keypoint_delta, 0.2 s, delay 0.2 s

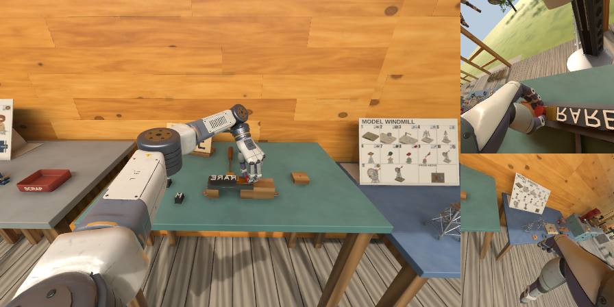R 475 150 135, 0 100 0, 67 0 74, 96, tips 15 -12 123, 21 106 124, 4 106 125, -13 107 122, -28 104 102. L 65 406 581, 1 100 0, -55 1 84, 18, tips 16 -31 124, 24 -64 125, 6 -64 125, -10 -42 56, -22 -41 51. Head 42 28. Camera 482, 0 47 88, 100 0 0

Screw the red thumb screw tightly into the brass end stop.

R501500499499500501499500501 L502500499511500490483500510t499481494i498510497m499509496r500500500l501501500
